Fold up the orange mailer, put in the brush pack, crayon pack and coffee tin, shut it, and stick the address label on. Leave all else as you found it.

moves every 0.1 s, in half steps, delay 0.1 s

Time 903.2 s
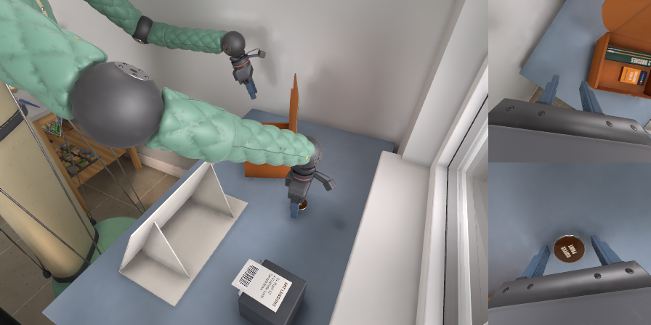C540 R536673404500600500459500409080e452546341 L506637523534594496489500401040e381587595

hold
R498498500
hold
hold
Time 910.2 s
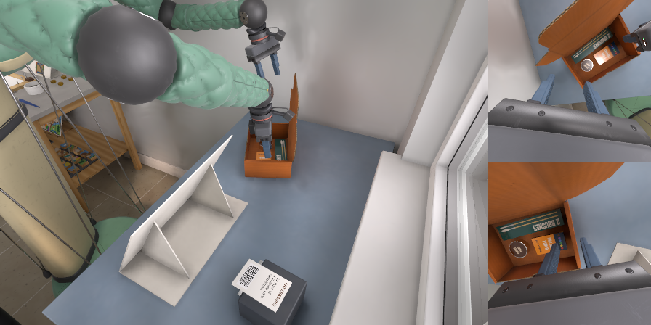C540 R515648440515599499492500400040e458529342 L521605494526596495418519446055e417570585

R498498500 L519452458510534503500
L519454458510534503504
L521460453510536501500
L523468451510536501500
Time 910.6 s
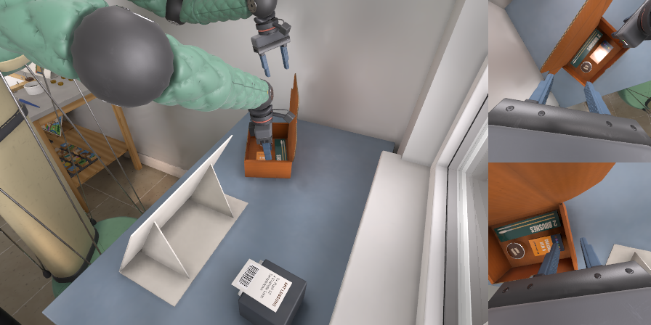C540 R515648440516599499492500400040e458529341 L527595483523597496406521475059e428563578

L522480449510534501500
L524492445510534501500
L526504443510536501500
L524508447510532501500
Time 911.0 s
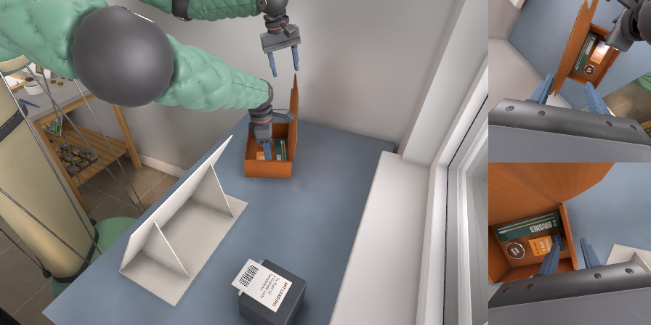C540 R515648439516599499492500400040e458529341 L532595471521598498402521502059e437558568

L515504468506520499500
hold
L496496502500500500500
hold
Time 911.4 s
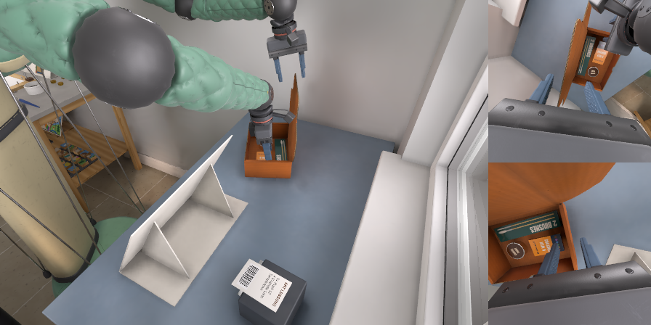C540 R515648439516599499492500400040e458529341 L534595468521598498403521509059e440556564

hold
hold
hold
R498498500
hold
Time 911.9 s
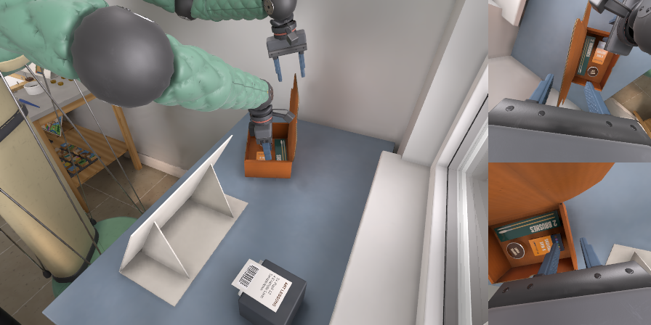C540 R515648439516599499492500400040e458529341 L534595468521598498403521508059e440557564

hold
hold
Le498520478
Le490542465
Le485552457
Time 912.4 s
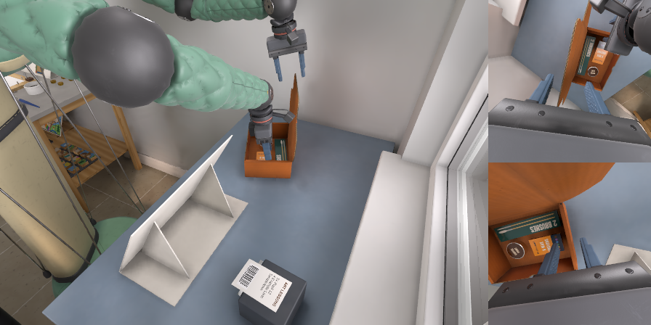C540 R515648439516599499492500400040e458529341 L534595468521598498403521508059e438561562

Le485552453
Le484548451
Le492534461
hold
